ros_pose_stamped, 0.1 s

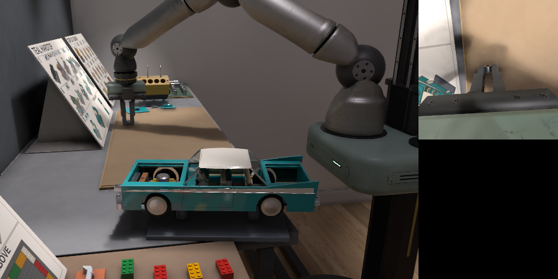R 629 -295 24, 1 -4 -100, -99 -13 0, 13. Base. Camera 581 886 323, -17 -94 -30, -98 17 0
pose: {position: {x: 0.6286, y: -0.2946, z: 0.0238}, orientation: {x: 0.753, y: -0.658, z: 0.016, w: 0.014}}
gripper: {position: 0.0125}
base: {forward: 0.0000, left: 0.0000, turn_left: 0.000}

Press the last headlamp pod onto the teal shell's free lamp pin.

pose: {position: {x: 0.6283, y: -0.2841, z: 0.0407}, orientation: {x: 0.780, y: -0.625, z: 0.015, w: 0.014}}
gripper: {position: 0.0000}
